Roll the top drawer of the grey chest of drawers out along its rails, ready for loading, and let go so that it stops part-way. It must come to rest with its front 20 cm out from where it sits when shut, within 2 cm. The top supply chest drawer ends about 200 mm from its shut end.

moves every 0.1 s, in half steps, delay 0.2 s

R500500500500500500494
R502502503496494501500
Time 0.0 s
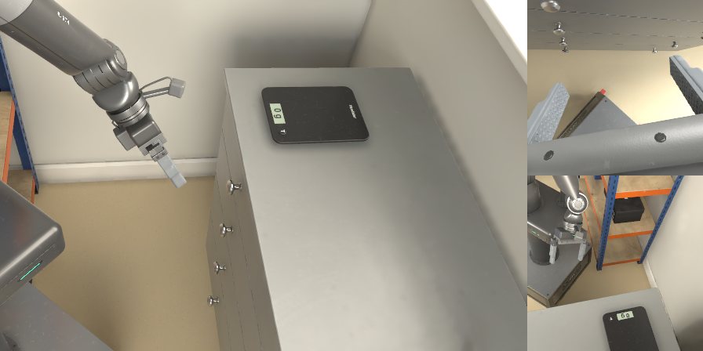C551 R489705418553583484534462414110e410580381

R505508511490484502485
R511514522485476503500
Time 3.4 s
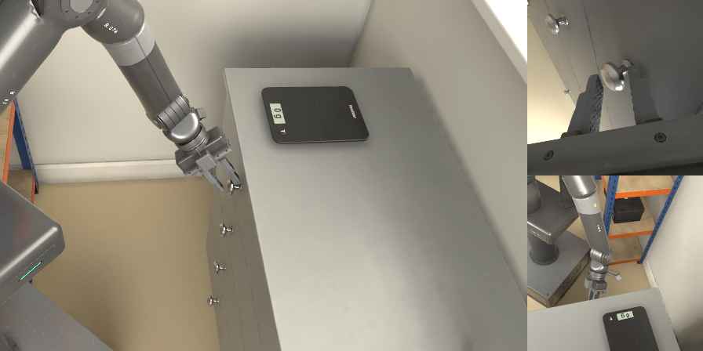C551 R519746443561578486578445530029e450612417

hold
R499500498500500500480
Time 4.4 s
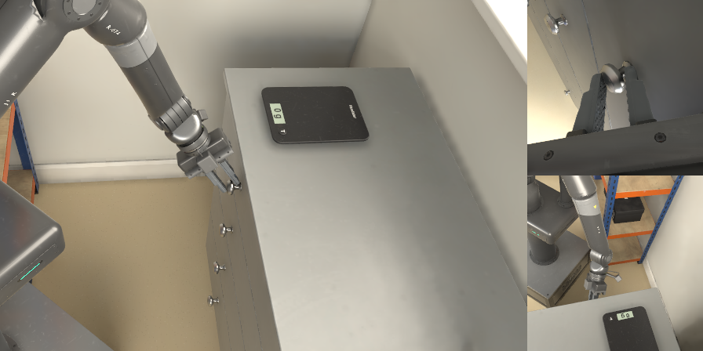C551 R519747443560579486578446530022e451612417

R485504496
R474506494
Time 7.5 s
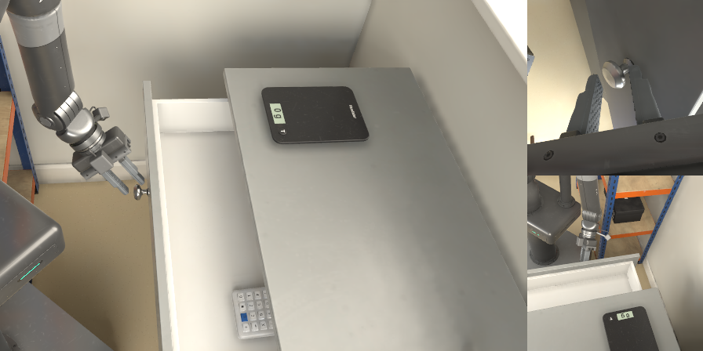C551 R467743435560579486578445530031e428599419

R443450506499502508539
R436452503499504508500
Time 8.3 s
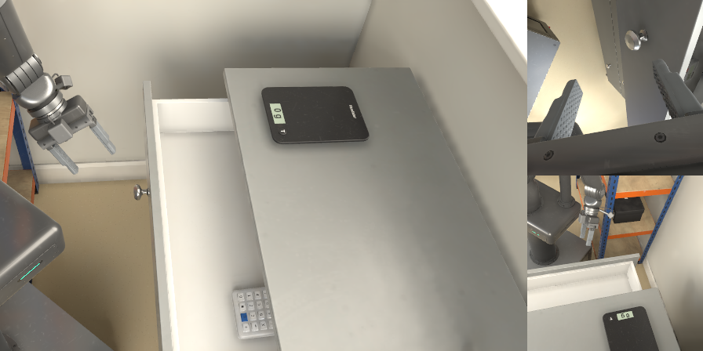C551 R447728437554583484583452529078e414587404

R500500500
hold
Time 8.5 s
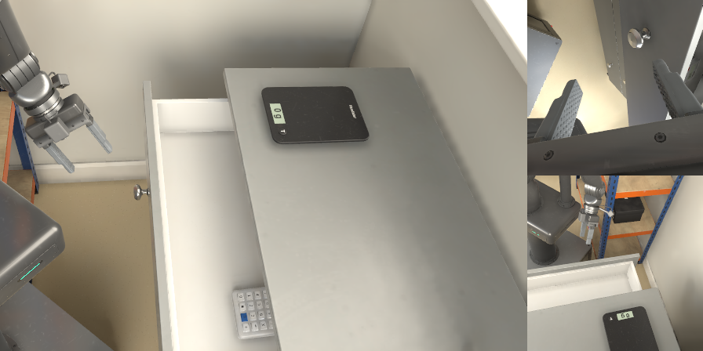C551 R447728437553583484583452529078e414587404

hold
hold
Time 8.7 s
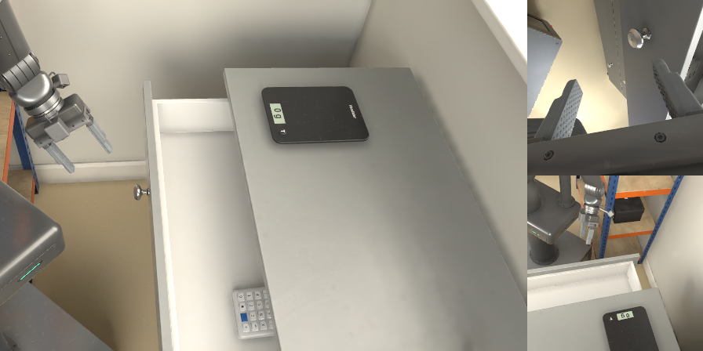C551 R447728437553583484583452529078e414587404

hold
hold
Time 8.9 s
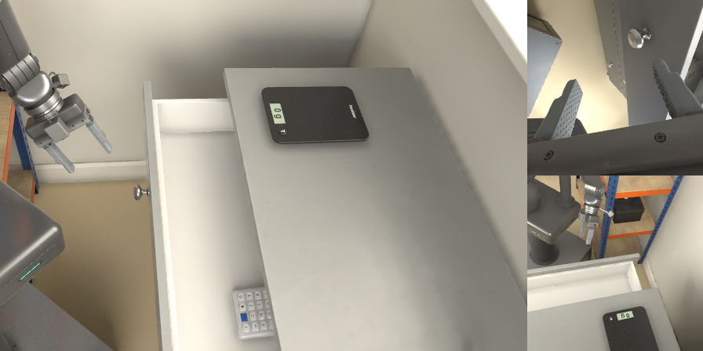C551 R447728437553583484583452529078e414587404

hold
hold
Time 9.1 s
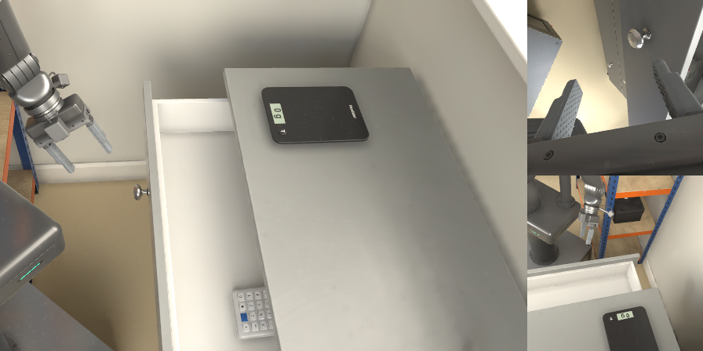C551 R447728437553583484583452529078e414587405

hold
hold
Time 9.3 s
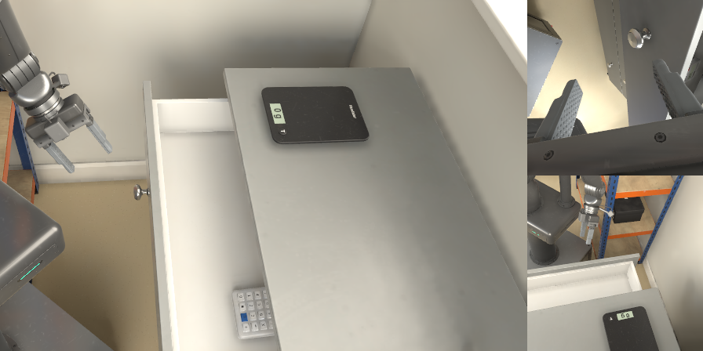C551 R447728437553583484583452529078e414587405

done
